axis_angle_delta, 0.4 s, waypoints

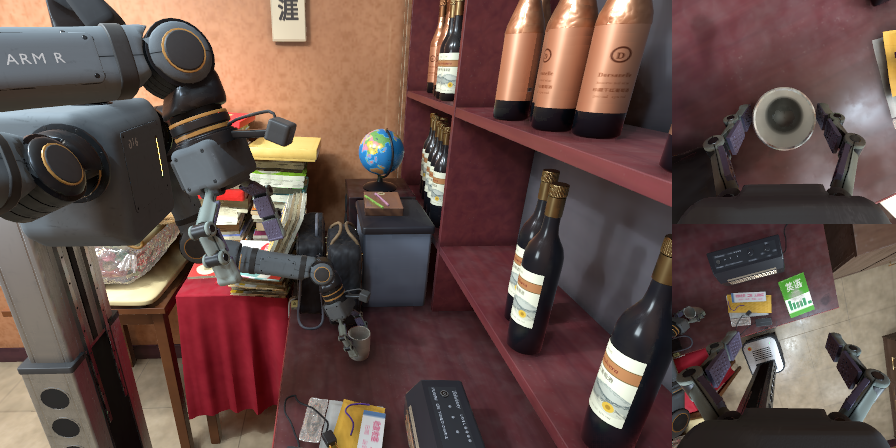R 390 -333 548, 32 -12 -94, -31 -95 1, 106. L 562 117 48, 44 -22 -87, -43 -90 1, 84. Camera 470 -743 764, 3 92 -39, 100 -3 0

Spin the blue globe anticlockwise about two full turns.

right position: 0.0 0.0 0.0; rotation: -0.51 -0.85 0.09 0.1
left position: 1.6 -0.4 2.7; rotation: 0.06 -0.70 0.71 0.4
